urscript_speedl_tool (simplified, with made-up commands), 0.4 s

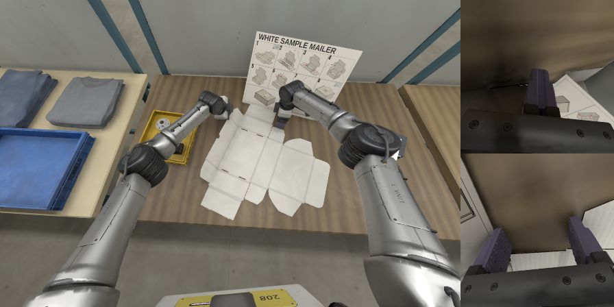R 253 630 470, 6 100 -1, -24 1 -97, 78. L -9 605 491, 38 83 41, 1 -44 90, 0. Base. Head -4 66. Camera 645, 0 91 41, 100 0 0

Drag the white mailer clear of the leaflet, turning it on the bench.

right: speedl(in_tool([0.000, 0.011, 0.001, 0.00, 0.00, -0.21]), a=5)
right: rq_move(40)
left: speedl(in_tool([0.000, 0.000, 0.000, 0.00, 0.00, 0.00]), a=5)
left: rq_move(255)
set_base([0.000, 0.000, 0.000])
set_head([0.00, 0.00])
